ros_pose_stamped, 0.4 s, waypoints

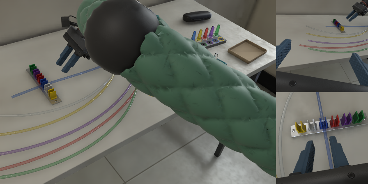R 872 -564 876, 43 47 -77, 81 -57 10, 29. L 710 -12 977, 60 -78 -19, -80 -58 -13, 110. Camera 471 120 1475, 15 -73 -67, -95 -28 10
right_pose: {position: {x: 0.8717, y: -0.5643, z: 0.8761}, orientation: {x: -0.827, y: -0.447, z: -0.321, w: 0.113}}
right_gripper: {position: 0.0290}
left_pose: {position: {x: 0.7098, y: -0.0115, z: 0.9767}, orientation: {x: 0.669, y: -0.387, z: 0.586, w: 0.243}}
left_gripper: {position: 0.1100}

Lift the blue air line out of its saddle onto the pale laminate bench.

right_pose: {position: {x: 0.8887, y: -0.5656, z: 0.8701}, orientation: {x: -0.831, y: -0.439, z: -0.323, w: 0.112}}
left_pose: {position: {x: 0.7094, y: -0.0110, z: 0.9769}, orientation: {x: 0.668, y: -0.387, z: 0.587, w: 0.243}}
